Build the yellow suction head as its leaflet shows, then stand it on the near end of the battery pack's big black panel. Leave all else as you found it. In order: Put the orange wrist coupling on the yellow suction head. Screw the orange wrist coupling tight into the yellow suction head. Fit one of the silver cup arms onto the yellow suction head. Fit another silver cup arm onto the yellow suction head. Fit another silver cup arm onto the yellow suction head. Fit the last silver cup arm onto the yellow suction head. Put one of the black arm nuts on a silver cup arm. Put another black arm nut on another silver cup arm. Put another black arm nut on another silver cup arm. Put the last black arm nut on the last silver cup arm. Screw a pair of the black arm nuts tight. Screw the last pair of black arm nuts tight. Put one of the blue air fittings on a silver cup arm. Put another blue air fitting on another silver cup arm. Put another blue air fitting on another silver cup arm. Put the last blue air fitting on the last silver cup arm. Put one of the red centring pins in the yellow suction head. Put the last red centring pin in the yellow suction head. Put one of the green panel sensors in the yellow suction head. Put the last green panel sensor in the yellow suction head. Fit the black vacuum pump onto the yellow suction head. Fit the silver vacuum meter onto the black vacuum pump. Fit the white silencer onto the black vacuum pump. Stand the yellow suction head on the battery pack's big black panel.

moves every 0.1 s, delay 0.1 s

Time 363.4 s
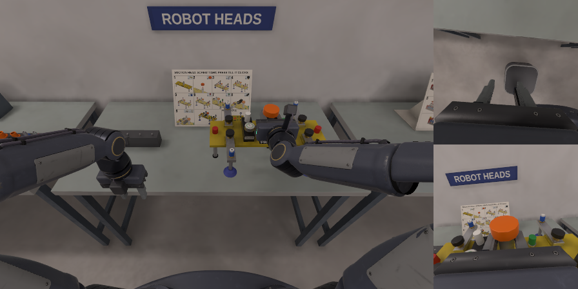C547 R542602380499518598600500501030e572540272 L437640326500600500600500499048e421539262 E500546

B499512528
B500514532
B500515536
B499517538
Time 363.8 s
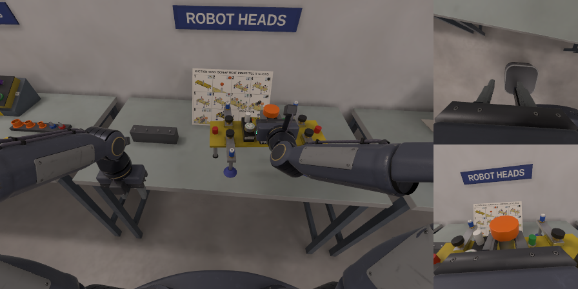C547 R542602380499518598600500501030e572540272 L437640326500600500600500499048e421539261 E500546

B499519543
B499520546
B499521549
B499522551
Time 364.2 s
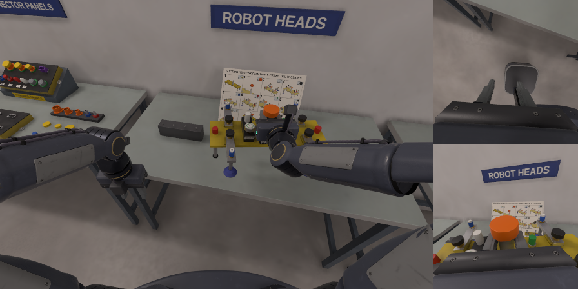C547 R542602380499518598600500501030e572540272 L437640326500600500600500499048e421539261 E500546

B499524554
B498526558
B498527561
B498527564
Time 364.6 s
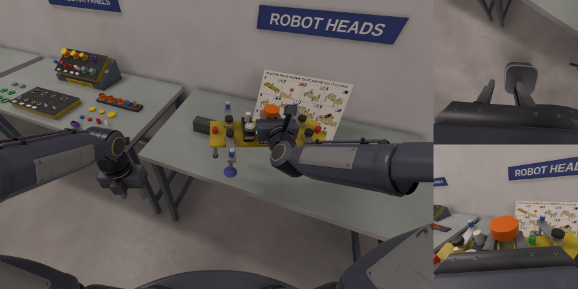C547 R542602380500517598600500500030e572540272 L437640326500600500600500499048e421539261 E500546

B498529567
B498530570
B498531570
B498533574
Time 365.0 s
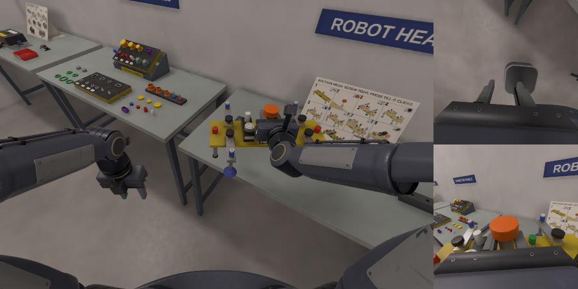C547 R542602380500518598600500500030e572540271 L437640326500600500600500499048e421539261 E500546

B498533576
B497534578
B497535580
B497536582
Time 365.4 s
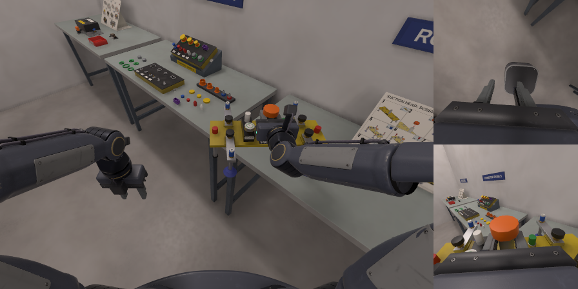C547 R542602380500517598600500500030e572540271 L437640326500600500600500499048e421539261 E500546

B497536585
B497537585
B497538587
B497539588
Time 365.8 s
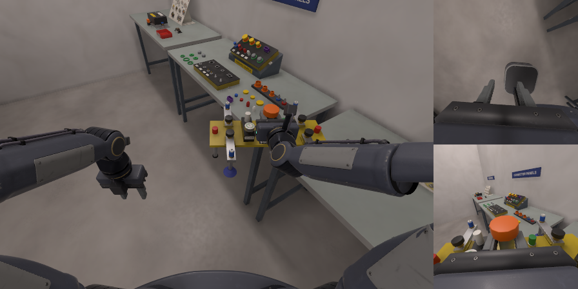C547 R542602380500517598600500500030e571540271 L437640326500600500600500499048e421539261 E500546

B497538586
B496539590
B496538589
B497539589
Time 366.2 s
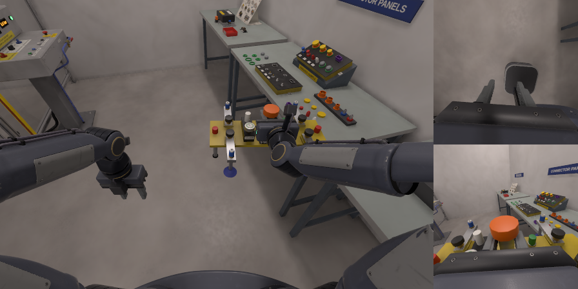C547 R542602380499517598600500501030e575540269 L437641326500600500600500499048e425539263 E500546

B497540592
B496540591
B496540591
B497539589
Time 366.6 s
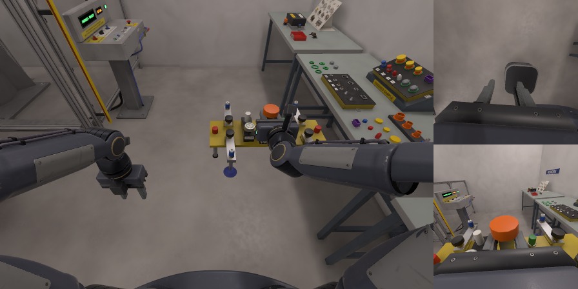C547 R542602380499517598600500501030e572540271 L437641326500600500600500499048e422539261 E500546

B497539590
B496538588
B496538589
B497538588
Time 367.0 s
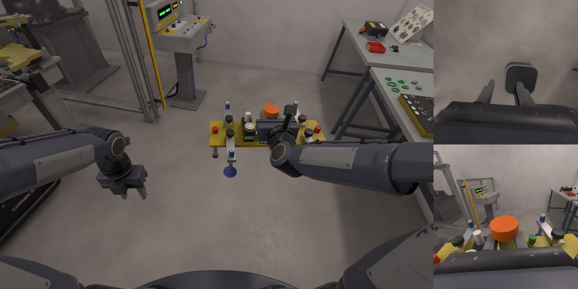C547 R542602380500517598600500500030e572540271 L437640326500600500600500499048e421539261 E500546

B497538588
B497537584
B497537585
R500494497501500500500 B497536583
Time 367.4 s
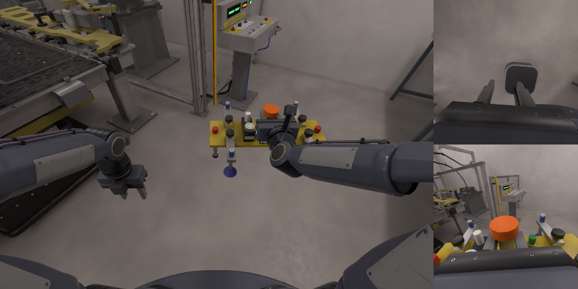C547 R542602380499517598600500501030e572540271 L437640326500600500600500499048e422539261 E500546

B497536583
B497535579
B497534576
B498532574
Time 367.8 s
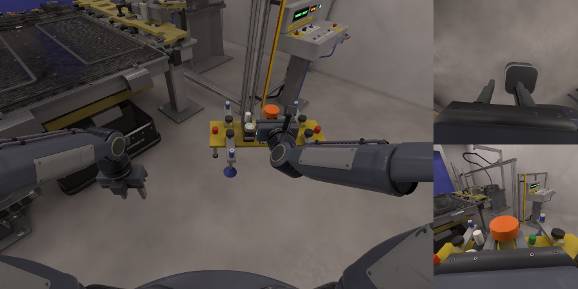C547 R542603380500517599600500500030e572540272 L437641326500600500600500499048e422539261 E500546

B498532575
B498531572
B498530567
R501493497 B498529565
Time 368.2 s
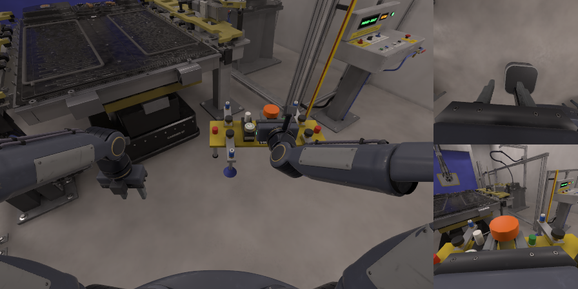C547 R542603380500517599600500500030e572540272 L437641326500600500600500499048e422539261 E500546

B498527563
B498526560
B498525558
B499523554
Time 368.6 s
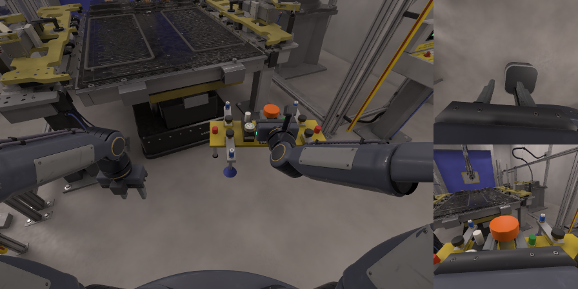C547 R542602380499517599600500501030e572540272 L437640326500600500600500499048e422539261 E500546

B499522551
B499522549
B499520544
B499518541
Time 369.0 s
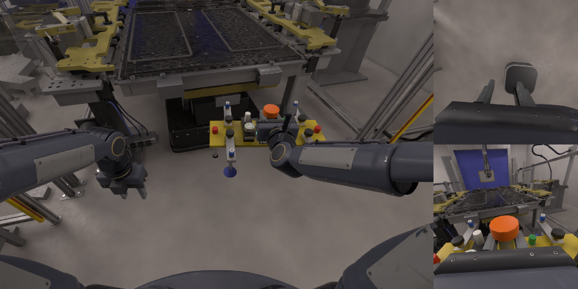C547 R542602380499517599600500501030e574540271 L437641326500600500600500499048e423539263 E500546

B499517539
B500515535
B500513531
B500512528
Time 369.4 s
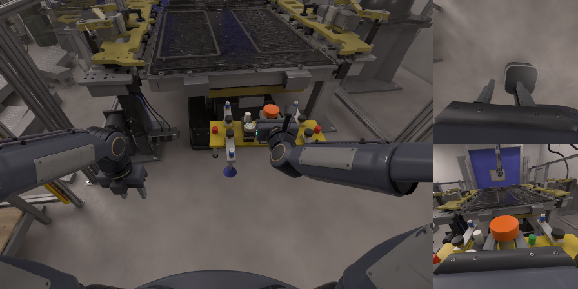C547 R542602380500517599600500500030e572540272 L437641326500600500600500499048e422539261 E500546

B499511524
B499509521
B500507517
B500505513
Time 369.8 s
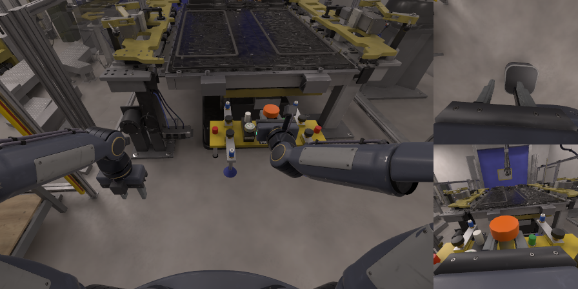C547 R542602380499517599600500501030e572540272 L437640326500600500600500499048e422539262 E500546

B500504509
B500503505
hold
hold
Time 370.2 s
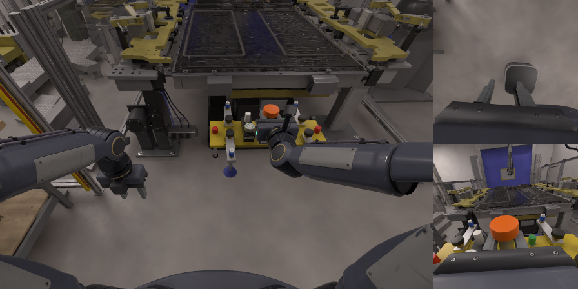C547 R542602380500517599600500500030e572540272 L437640326500600500600500499048e422539262 E500546

hold
R500495498
B502499500
R499495498500500500500 B505498500
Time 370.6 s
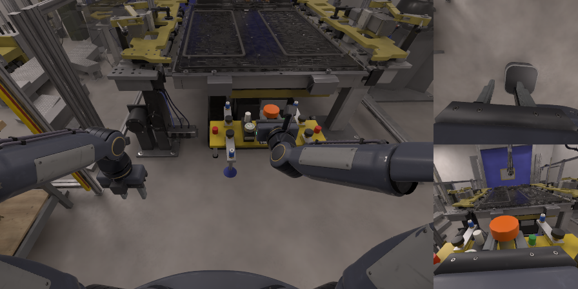C547 R542603380500517599600500501030e572540272 L437640326500600500600500499048e422539262 E500546

B510497500
R501494499 B514495500
B519493501
B524492501
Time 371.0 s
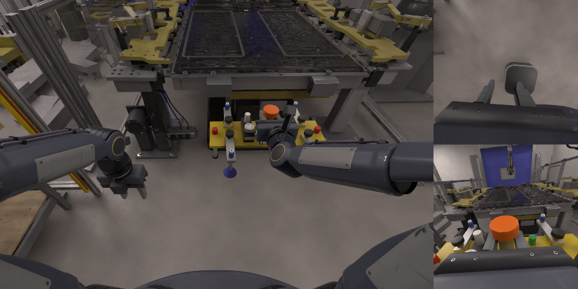C547 R542603380499518598600500501030e572540273 L437641327500600500600500499048e422539262 E500546

B528491501
R500493499 B531489500
B536487501
B540486501
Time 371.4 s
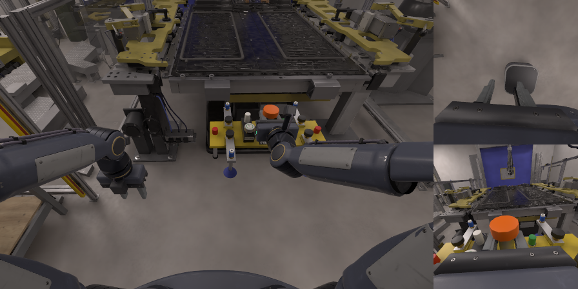C547 R542603380500518598600500500030e572540273 L437640327500600500600500499048e422539262 E500546

B544485501
B548483501
B550482501
B554480501
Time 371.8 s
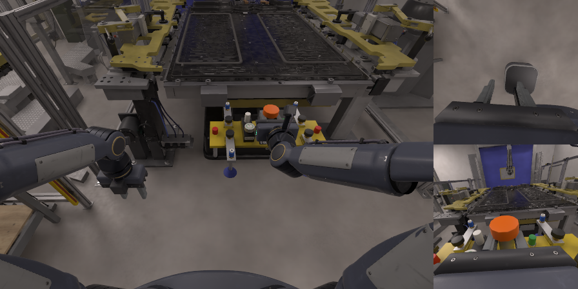C547 R542603380499518598600500501030e572540272 L437640327500600500600500499048e422539262 E500546

B558480501
B559480501
B562478501
B564477502
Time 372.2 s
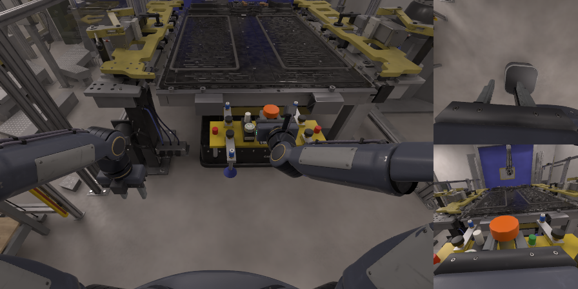C547 R542603380499518598600500501030e571540269 L437641326500600500600500499048e420539259 E500546

B567477502
B567477501
B571475501
B572474502
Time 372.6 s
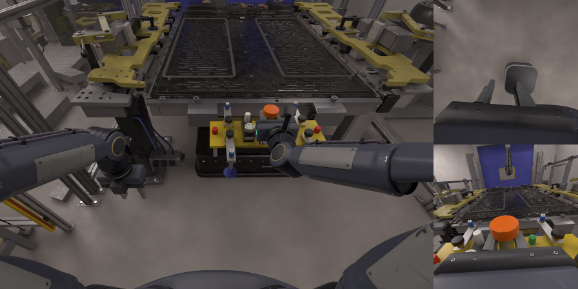C547 R542602380500518598600500501030e572540272 L437640327500600500600500499048e422539262 E500546

B571475502
B571475501
B573474501
B572475502
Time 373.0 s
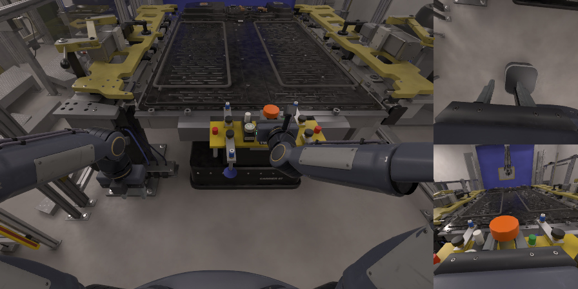C547 R542603380500518598600500500030e572540272 L437640326500600500600500499048e422539262 E500546

B572475502
B572475501
B570475501
B569476501
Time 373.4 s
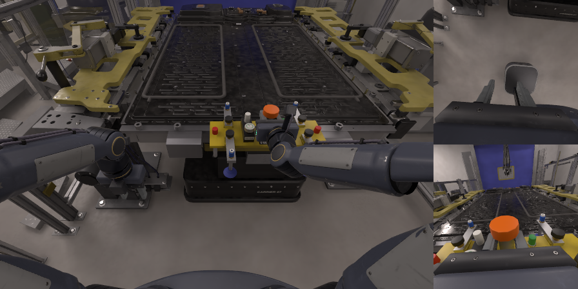C547 R542603380500518598600500501030e572540272 L437640326500600500600500499048e421539261 E500546

B568476502
B566477502
B566477502
B563478501
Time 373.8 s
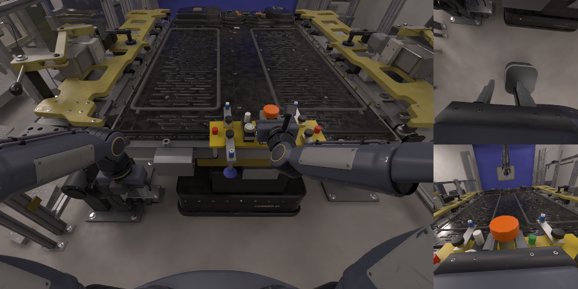C547 R542603380500518598600500501030e572540271 L437641326500600500600500499048e421539261 E500546

B561478501
B558480501
B555481501
B551482501
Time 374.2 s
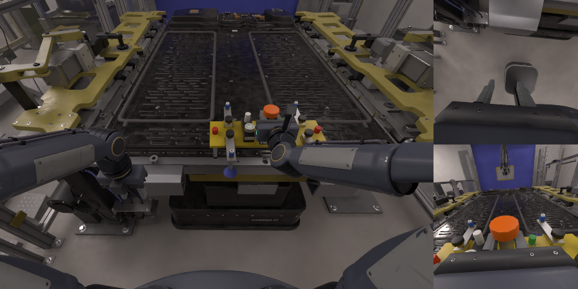C547 R542603380499518598600500501030e572540271 L437640326500600500600500499048e421539261 E500546

B547483501
B544484501
B542485501
B537487501
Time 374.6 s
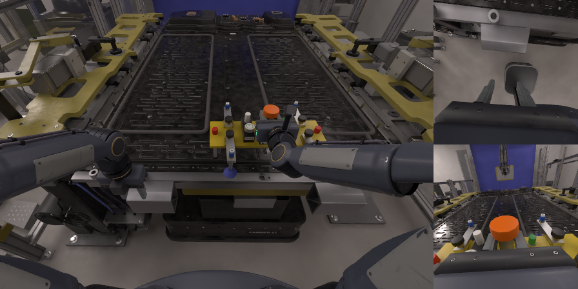C547 R542603380499518598600500501030e572540271 L437640326500600500600500499048e421539261 E500546

B533489501
B529490500
B525491500
B520493501
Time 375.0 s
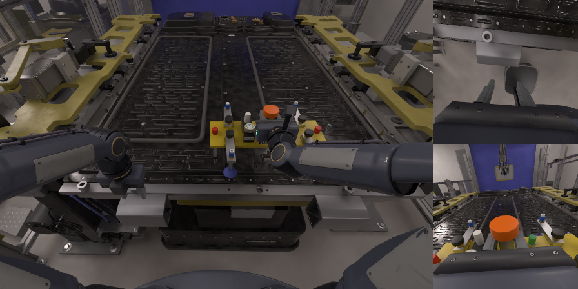C547 R542603380499517598600500501030e571540270 L437640326500600500600500499048e421539260 E500546

B515495501
B511496500
B507497500
hold
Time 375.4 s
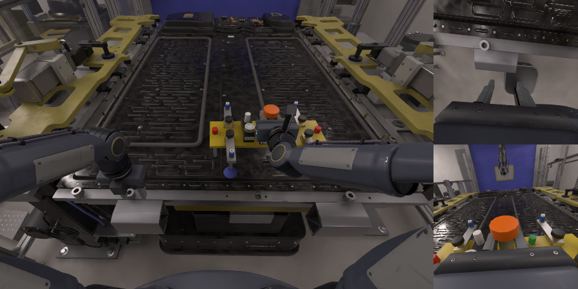C547 R542603380500518598600500501030e572540271 L437640326500600500600500499048e421539261 E500546

hold
hold
R502501510
R505507523
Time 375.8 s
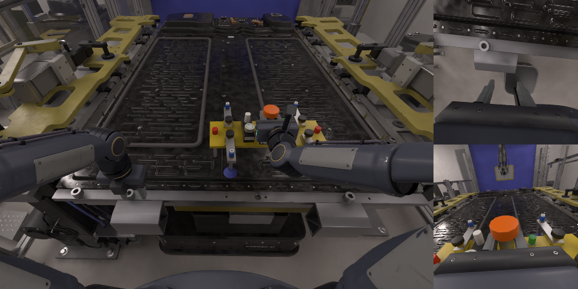C547 R542603382499518598600500501030e572540274 L437640326500600500600500499048e422539262 E500546

R509513534500501500500
R511514538
R511517539499502500500
R510518536
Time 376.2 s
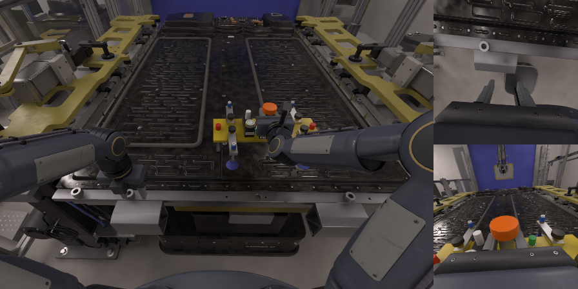C547 R546613398500518598600500500030e569546289 L437641326500600500600500499048e421539261 E500546

R509521532
R508523526500501500500
R505521515
R502515504
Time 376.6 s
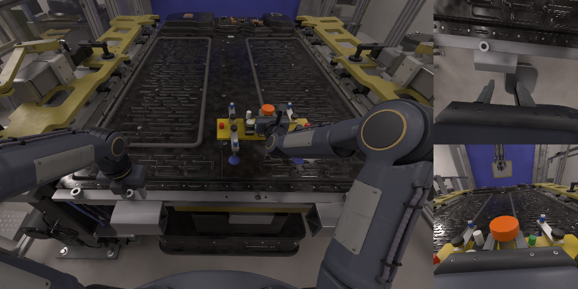C547 R549625409501519598600500499030e568555303 L437640326500600500600500499048e421539261 E500546

R500504497
hold
R500492498
hold
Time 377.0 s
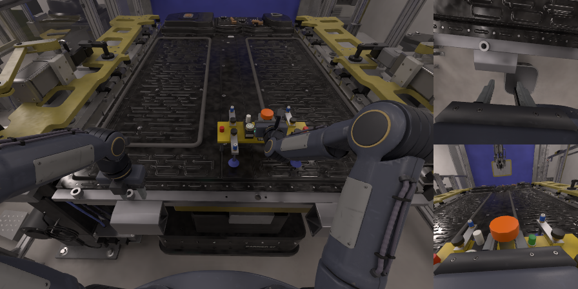C547 R549628409501519598600500499030e568557305 L437640326500600500600500499048e421539261 E500546

hold
hold
R500494498
R500496498
R500499498
